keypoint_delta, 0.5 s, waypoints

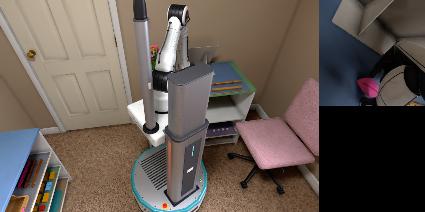R 215 980 1359, 25 97 -5, 20 0 98, 33, tips 21 29 176, 21 104 178, 9 62 105, -15 57 94, -30 55 85. Base. Camera 1766, -2 67 74, 100 4 0

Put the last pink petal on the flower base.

R500500500503499513498499488t500508500i500489499m500500500r500500500l500500500 B500500500
